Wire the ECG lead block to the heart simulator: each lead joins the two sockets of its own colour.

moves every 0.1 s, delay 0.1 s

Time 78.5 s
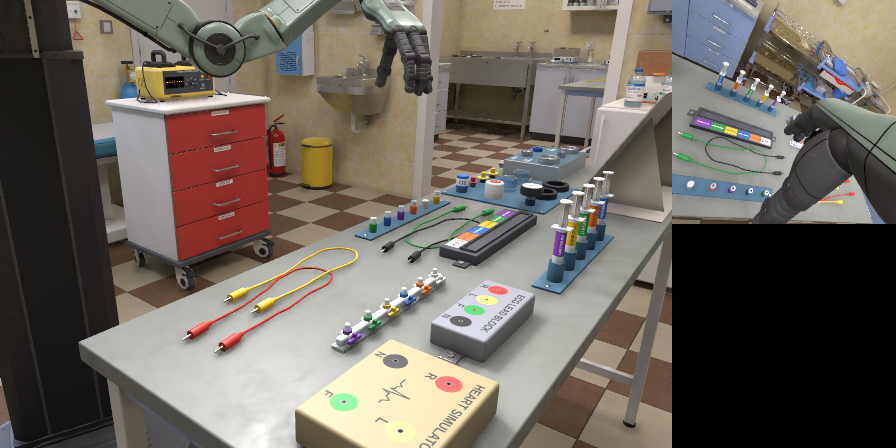C519 R532523525500600500552500414115t519487648i527625649m505626650r484626645e443508521

hold
B502500504
B508500516
B517500530
R501501500 B523501543
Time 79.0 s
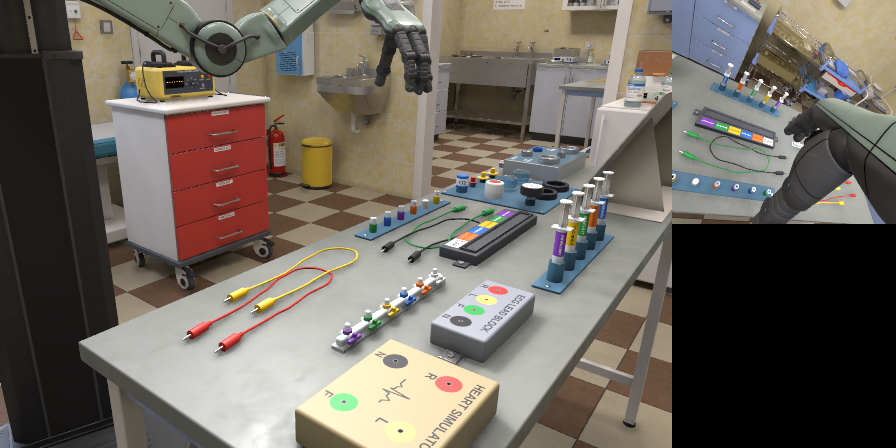C519 R532523530500600500556500417115t519487648i527625649m505626650r484626645e444508521

R501501500 B527501551
B528501552
B527501548
B523501542
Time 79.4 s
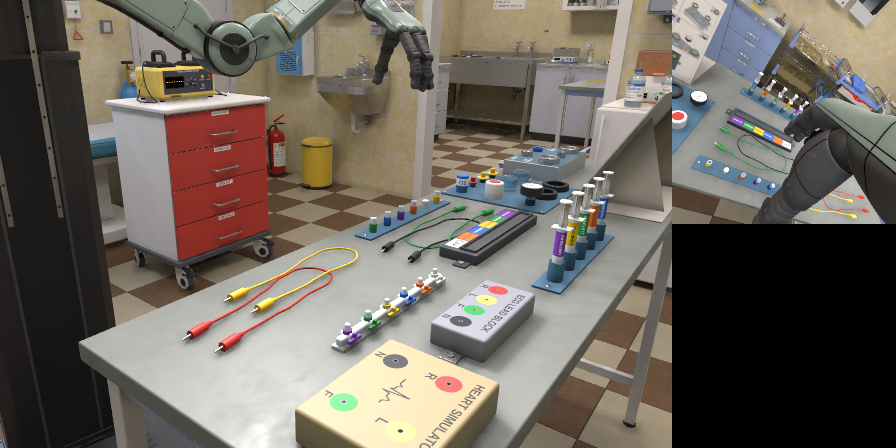C519 R533523548500600500568500426115t519487648i527625649m505626650r484626645e447508526

B517501531
R500500499 B509500516
R500499499
R499499499
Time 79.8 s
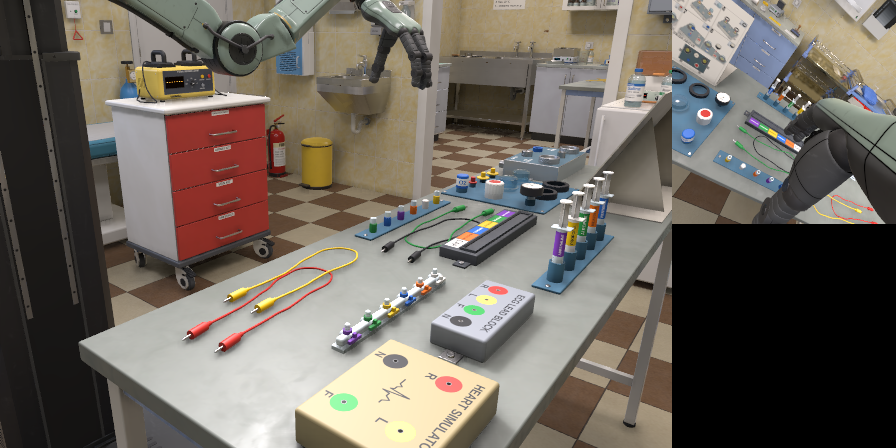C519 R534523554500600500572500431115t519487648i527625649m505626650r484626645e449508527

hold
hold
hold
hold
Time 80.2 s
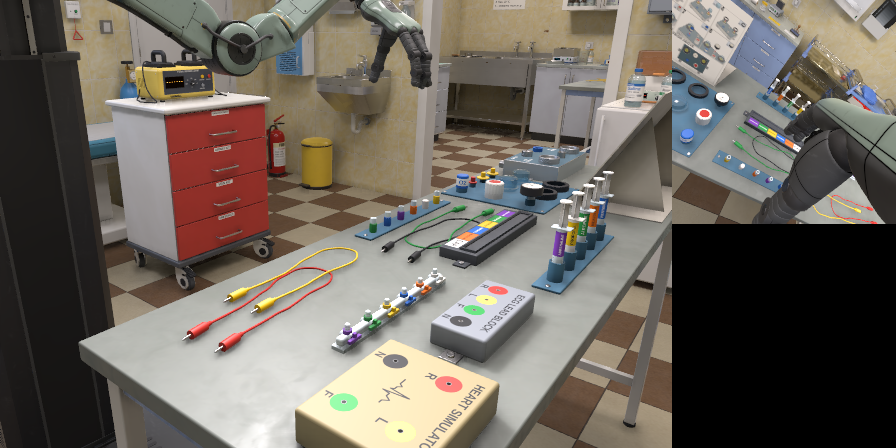C519 R533523554500600500572500430115t519487648i527625649m505626650r484626645e448508527

hold
hold
R500501500
R500506500e500506500
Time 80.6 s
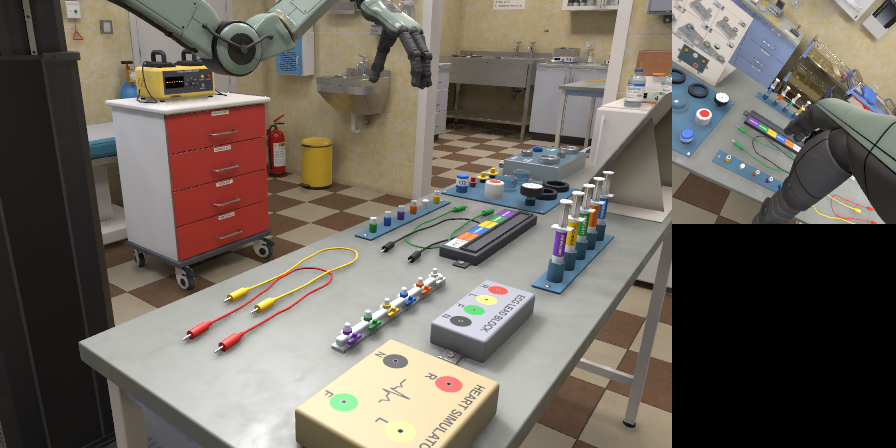C519 R533523554500600500572500430115t519487648i527625649m505626650r484626645e448508527

R500513500e500514500
R500519500e500520500
R500523500e500522500
R500527499e498524499
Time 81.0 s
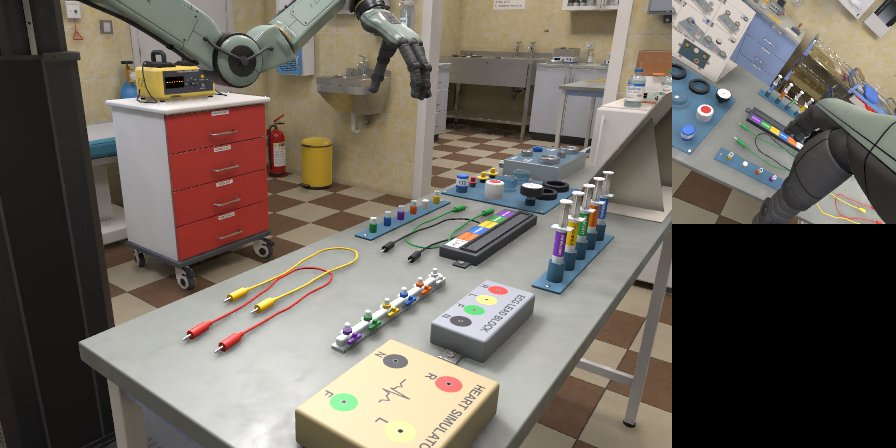C519 R533532554500600500572500431115t519487648i527625649m505626650r484626645e448516527

R500524499e499522499
R500520500e500520500
R500519500e500520500
R499520500e500521500
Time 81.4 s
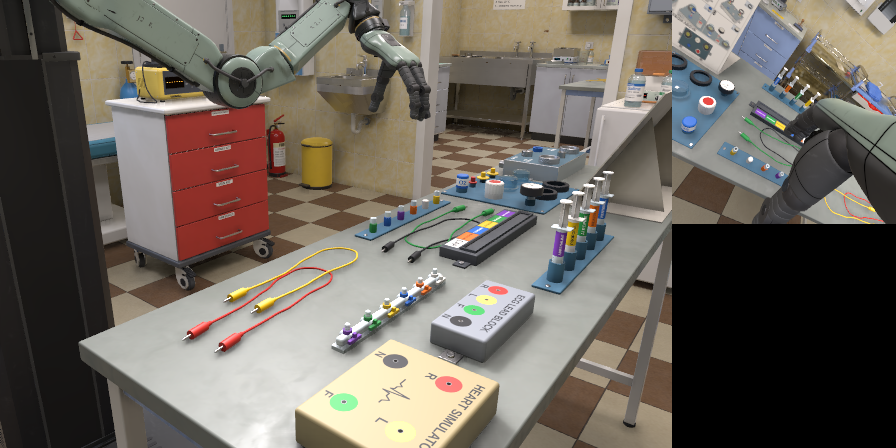C519 R533542554500600500572500431115t519487648i527625649m505626650r484626645e448526527

R499520500e500521500
R500520500e500520500
R500519500e500519500
R500519500e500519500
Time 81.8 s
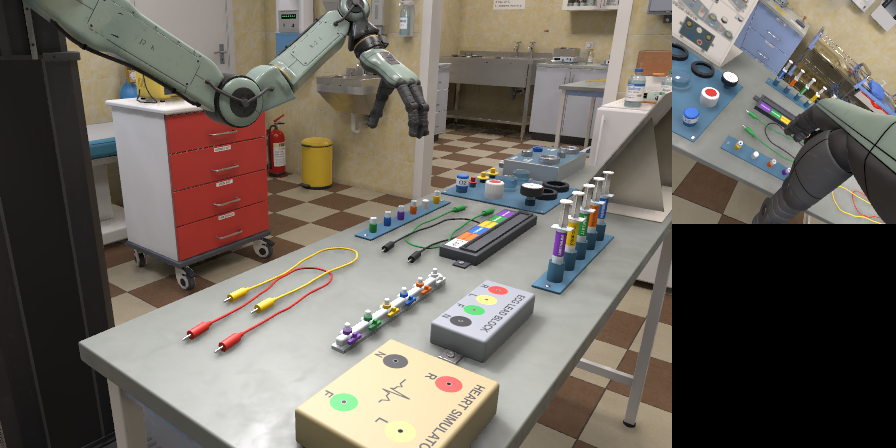C519 R533551554500600500572500431115t519487648i527625649m505626650r484626645e448535527

R500519500e500520500
R500519500e500520500
R500519500e500520500
R500518500e501519500
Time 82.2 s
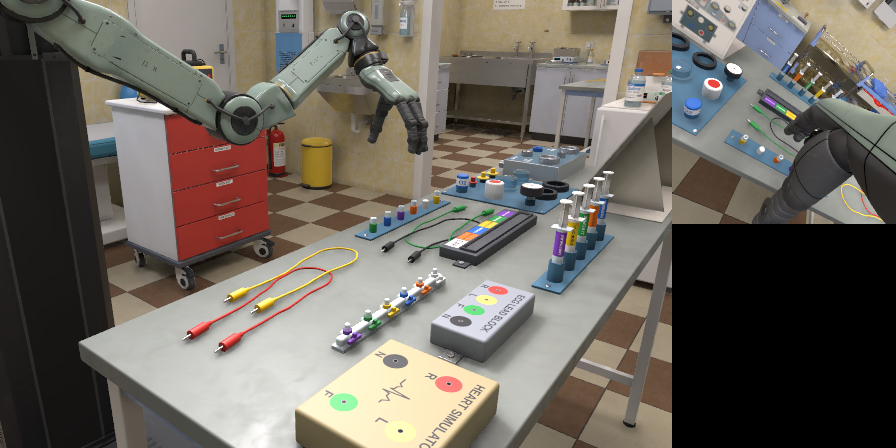C519 R533560554500600500572500431115t519487648i527625649m505626650r484626645e448543527

R499513499e502517501
R499507499e501510501
R500502500
hold
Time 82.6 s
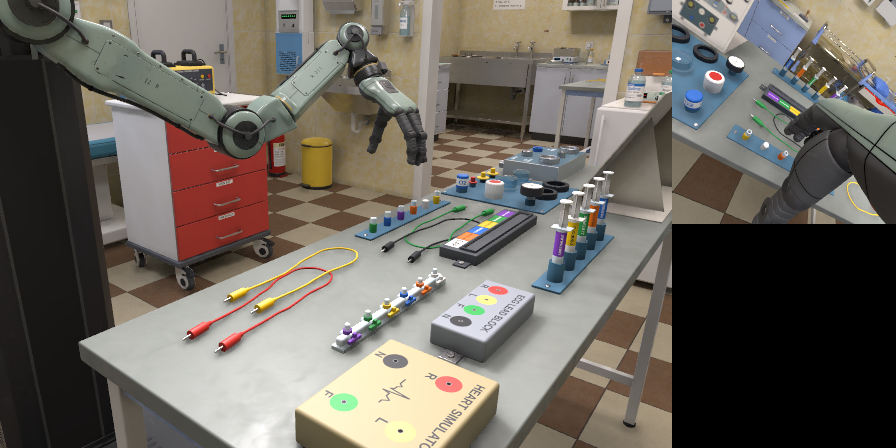C519 R533563554500600500572500430115t519487648i527625649m505626650r484626645e449548527

hold
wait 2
Ri499500500m500492500r500498500
Ri496500500m500469494r500477500
Ri494500499m501441472r501439484
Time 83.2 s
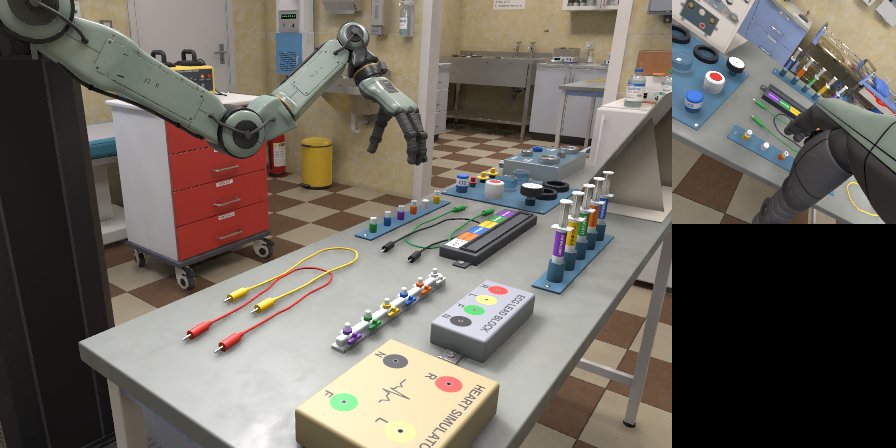C519 R533563554500600500572500431115t519487648i527625649m505619650r484624646e448548527

Ri494500499m502441447r502429448
Rm502466455r502455439
Rr502487457
Rm501497492r501499487
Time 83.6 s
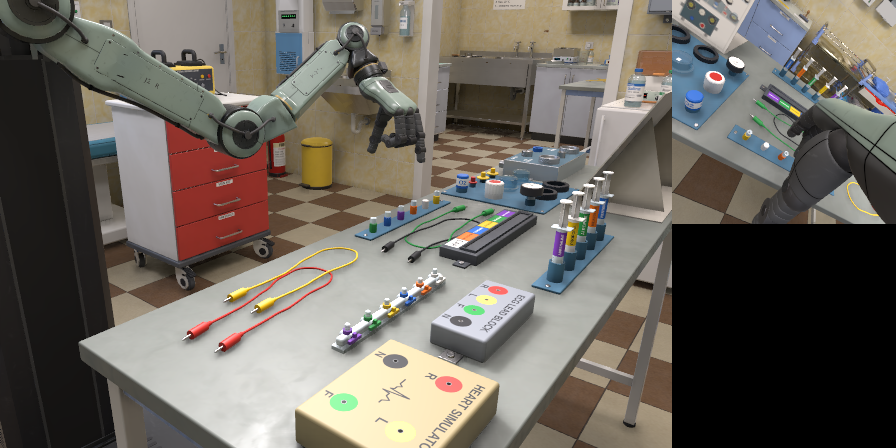C519 R533563554500600500572500430083t519487647i520625648m507554597r486548589e448548527

Rm501499494r500500495
hold
Rm500500497
hold
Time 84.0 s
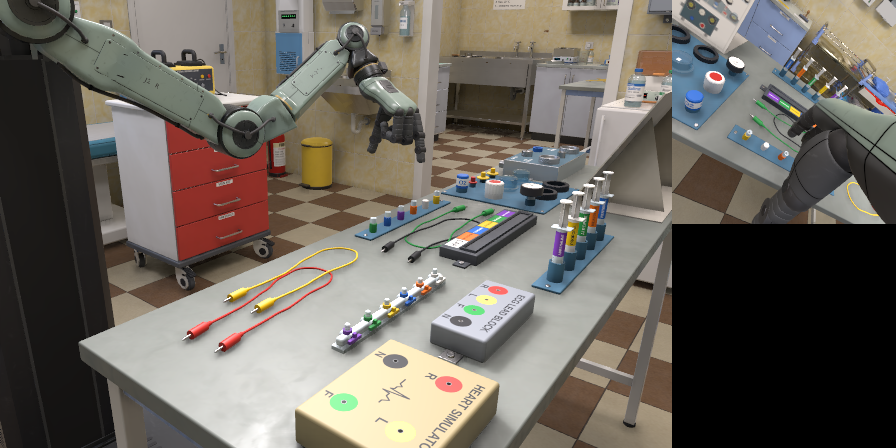C519 R533563554500600500572500431083t519487647i520625648m508553590r486548580e448548527

hold
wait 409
R504495500500499498500t500503501i500491502
R508490497501497495500t500506501i500487502
R505488486501496493500t500509501i500486501
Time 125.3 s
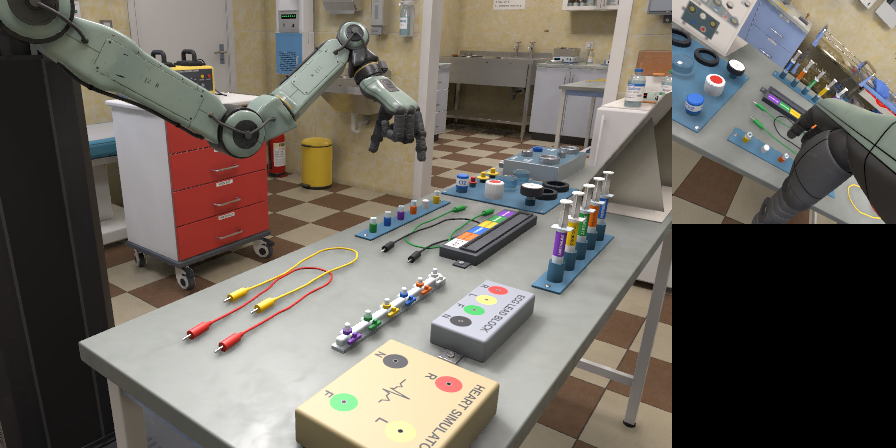C519 R535561554504600501573498432075t520490648i520616650m508552589r486548580e449548526

R500489474500496493500t500510500i500489500
R496491462499497494500t500510500i500490500
R492494455499498494500t500510500i500490494
R488497451498499495500t499510500i500490489
